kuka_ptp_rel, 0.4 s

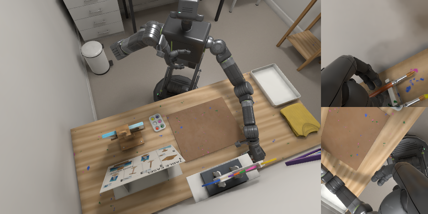R joints 113 16 -51 88 -57 97 -33, 348 76 439, -47 84 -28, 26 -17 -95, 72, tips 15 3 124, 24 90 126, 6 90 125, -10 41 66, -21 40 59. L joints 52 51 -19 63 21 -64 43, 609 632 28, 14 13 -98, -65 -74 -19, 13, tips 15 -33 124, 24 -61 125, 6 -62 125, -10 -40 65, -21 -39 59. Torso joints 199. Base. Camera 955 176 1145, -40 -16 -90, -35 94 -1

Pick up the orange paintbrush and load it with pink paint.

R: GRIP(72.7)
L: PTP_REL {A1 -0.26, A2 0.12, A3 -0.07, A4 0.63, A5 -0.41, A6 -0.19, A7 0.36}
L: GRIP(17.3)
L: SET_thumb({thumb_x 0.0, thumb_y 7.1, thumb_z 2.3})
L: SET_index({index_x 0.1, index_y -3.8, index_z 1.5})
L: SET_middle({middle_x 0.0, middle_y -2.2, middle_z 1.3})
L: SET_ring({ring_x 0.0, ring_y 0.0, ring_z 3.0})
L: SET_little({little_x 0.1, little_y 0.0, little_z 2.0})
